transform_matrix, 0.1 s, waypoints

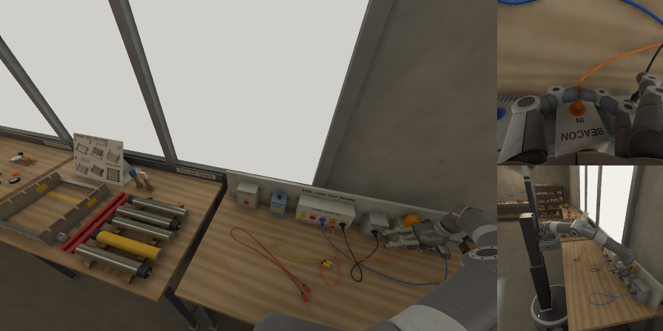R 597 -459 55, 6 21 -98, 0 98 21, 0, tips 0 -14 158, 30 105 171, 0 9 160, -30 104 172. Base. Camera 23 175 899, 75 17 -64, 22 -98 0
matrix: -0.998 0.001 0.057 0.597 0.012 0.978 0.206 -0.459 -0.056 0.206 -0.977 0.055; gripper: 0.000; thumb: 0.000 -0.014 0.158; index: 0.030 0.105 0.171; middle: 0.000 0.009 0.160; ring: -0.030 0.104 0.172
base: 0.000 0.000 0.000

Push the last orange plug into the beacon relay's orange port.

matrix: -0.998 -0.005 0.061 0.605 0.007 0.978 0.208 -0.459 -0.061 0.208 -0.976 0.056; thumb: 0.000 -0.006 0.153; index: 0.030 0.101 0.174; middle: 0.000 -0.003 0.153; ring: -0.030 0.103 0.173
base: 0.000 0.000 0.001
